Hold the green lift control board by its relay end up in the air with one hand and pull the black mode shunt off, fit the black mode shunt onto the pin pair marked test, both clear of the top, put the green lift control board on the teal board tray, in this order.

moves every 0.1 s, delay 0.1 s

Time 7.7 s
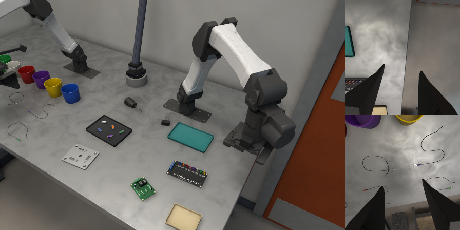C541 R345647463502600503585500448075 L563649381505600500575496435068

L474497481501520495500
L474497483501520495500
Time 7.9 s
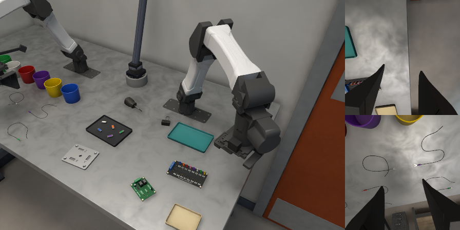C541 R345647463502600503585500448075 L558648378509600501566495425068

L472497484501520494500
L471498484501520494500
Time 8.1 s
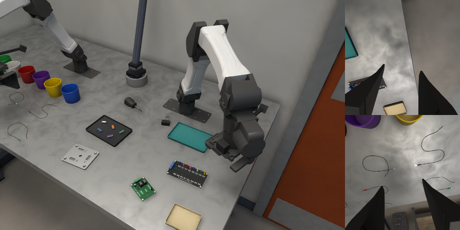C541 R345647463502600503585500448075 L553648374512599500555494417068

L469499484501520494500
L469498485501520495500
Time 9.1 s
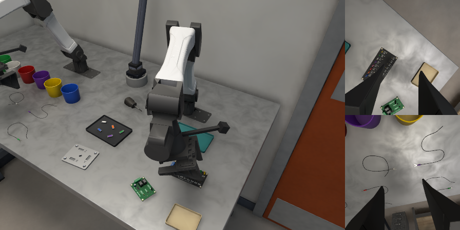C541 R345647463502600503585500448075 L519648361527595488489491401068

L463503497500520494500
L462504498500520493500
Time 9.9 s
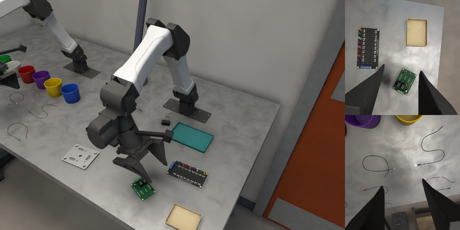C541 R345647463502600503585500448075 L491651361532591472441496419068

L465514510498518494500
L470518510498515496500
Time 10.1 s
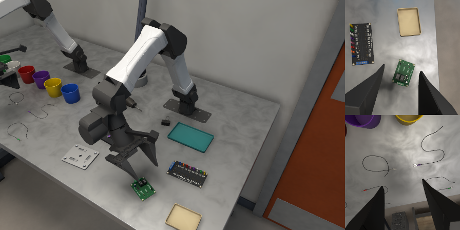C541 R345647463502600503585500448075 L483653363532589467431498428068

L481519508499510497500
L490518505500506497500
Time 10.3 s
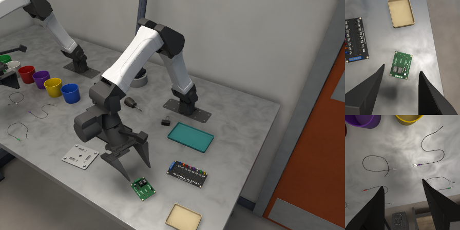C541 R345647463502600503585500448075 L476657365530587461423498437068

L496513503500503498500
hold
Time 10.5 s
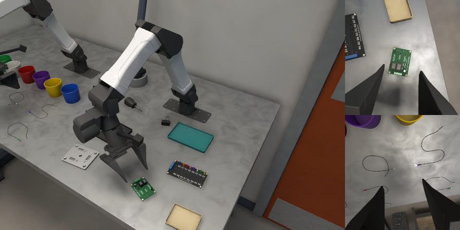C541 R345647463502600503585500448075 L474660366530587460421499439068

L500503501
hold
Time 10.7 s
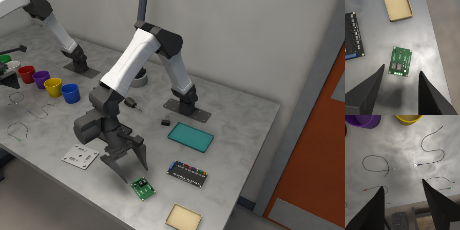C541 R345647463502600503585500448075 L474661366530587460421499439068

hold
L500506501
L501513501500501500500
L501519501
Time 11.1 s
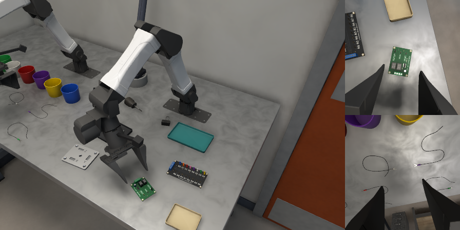C541 R345647463502600503585500448075 L474661366530587460421499439068

L500524502500501501500
L500524502
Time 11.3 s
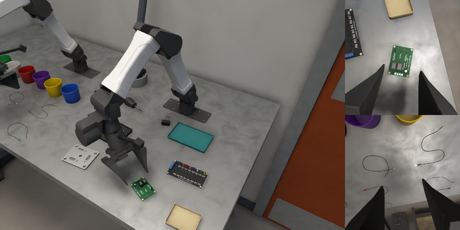C541 R345647463502600503585500448075 L474665367529587460420499440068

L500520502
L502514501
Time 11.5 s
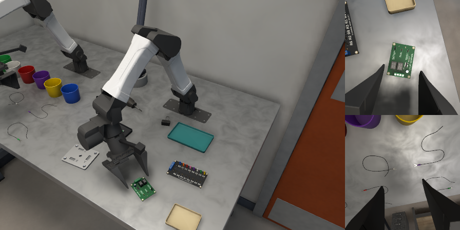C541 R345647463502600503585500448075 L474669367528587459420498440068

L500509502
hold
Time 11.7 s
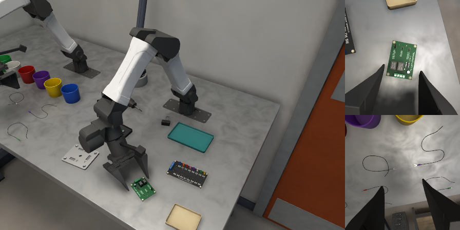C541 R345647463502600503585500448075 L475672367528587459420498440068

hold
hold
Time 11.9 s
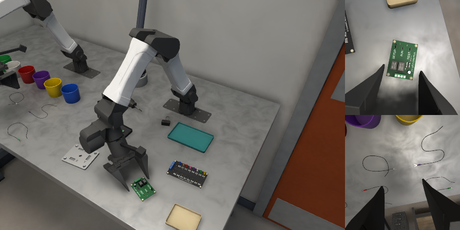C541 R345647463502600503585500448075 L475672367528587459420498440068

L503504500
L504504500500500500460
L504504501500500500460
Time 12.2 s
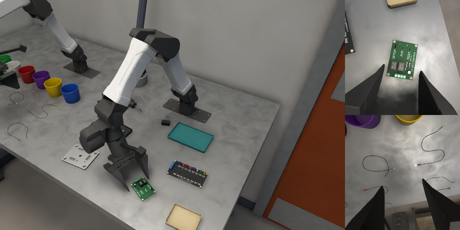C541 R345647463502600503585500448075 L475672367528587459420497440067

L504504502501500499460
L504504502502500498490
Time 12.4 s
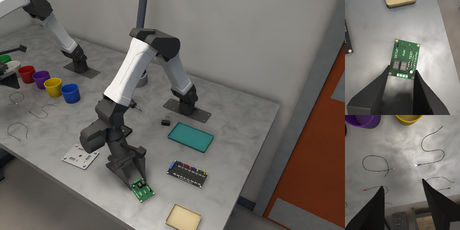C541 R345647463502600503585500448075 L475672366527586458420496440049

L504504502502500499490
L504503502502500499490
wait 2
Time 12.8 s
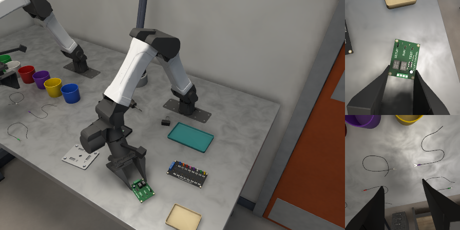C541 R345647463502600503585500448075 L475672366527586458420496440049

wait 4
R506500491499503499460 L500493504
R514499481497507498460 L495482506502501499500
R523497468496512496460 L483471514501504499500
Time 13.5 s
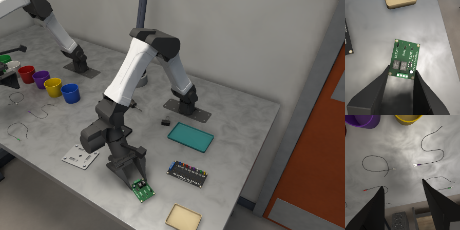C541 R346647462503600502585499447071 L475672367528587458420497440049

R532496459496515494467 L469466523500508500500
R538498454496516492500 L462467532500511501500
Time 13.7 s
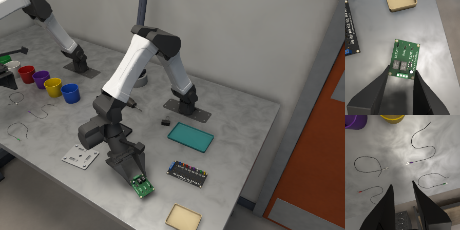C541 R349646456505600499580496441031 L473667369529587459419499442049

R543501456497516491500 L464473537500511501500
R546503458498516491500 L466480542500511500500
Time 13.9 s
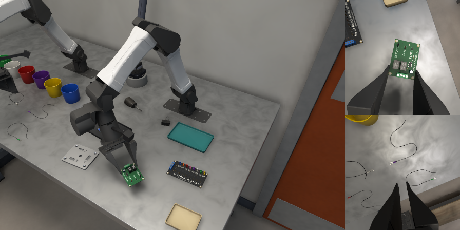C541 R357646447509599495573490433016 L465661376525587458415499448049

R549503459499516491500 L466485546499512500500
R552502460500516490500 L467488548499513500500
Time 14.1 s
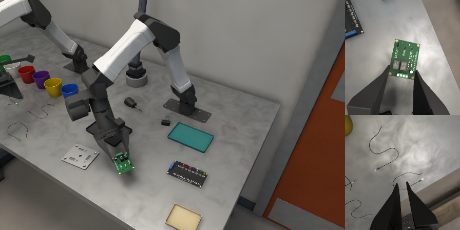C541 R365646439515599492565484425016 L459658384522587457411500454049

R553502463501516490500 L471490549499513500500
R556500467502516489500 L476493552499513499500
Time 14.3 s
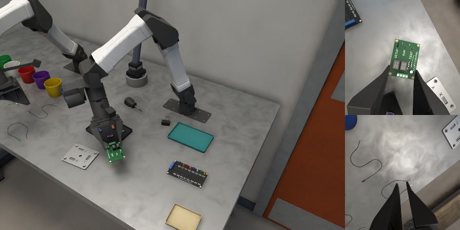C541 R375646431520597490555480419016 L451656394518587455407500463049

R558498470503515489500 L481495555498513499500
R559497474504514488500 L485497556498514499500
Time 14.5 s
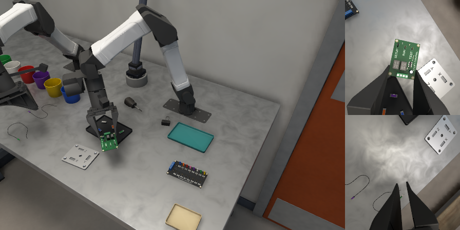C541 R386646424526596489544478413016 L446655404514587454404500471049

R558497479506514489500 L488498555498514499500
R559495484508514489500 L492499548498512500500
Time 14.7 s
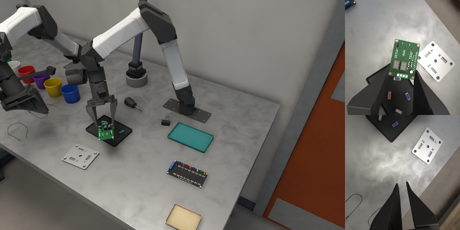C541 R394646420530594488536477410016 L444654412511587452403500478049

R560494487508513489500 L497500539498510500500
R560496495510512489500 L500500528499508500500
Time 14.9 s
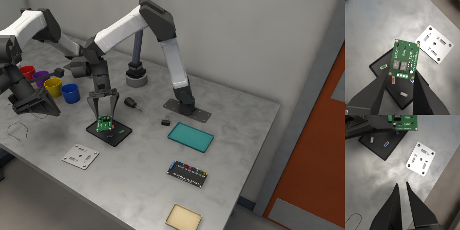C541 R408644415538592489523480405016 L441655425506587451401501489049

R559500502512512490500 L500501518499505500500
R551502508512509493500 L500500509
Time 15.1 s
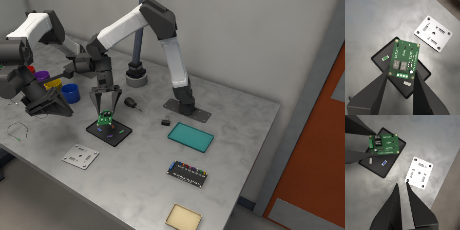C541 R420643414544589492513484402016 L441655432504587450400501494049

R539504512510506496500
R527503514507504497500
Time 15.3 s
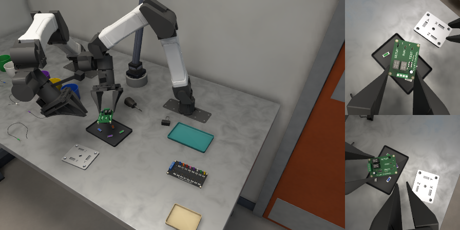C541 R430644415548587496506492400016 L441656434503586450400501496049

R516503513505502499500
R508499508
